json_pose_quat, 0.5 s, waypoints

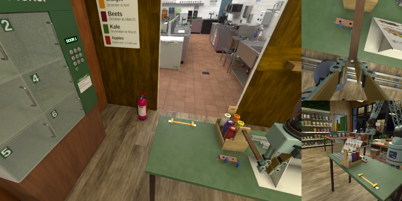R 508 -200 208, 0 0 -100, 9 -100 0, 23. Base. Camera 65 231 814, 79 20 -57, 24 -97 0
{"arm": {"position": [0.508, -0.200, 0.208], "rotation": [0.001, 0.999, 0.043, -0.001], "gripper": 0.023}, "base": [0.000, 0.000, 0.000]}

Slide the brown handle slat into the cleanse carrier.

{"arm": {"position": [0.672, -0.186, 0.208], "rotation": [0.000, 0.999, 0.043, 0.002], "gripper": 0.000}}
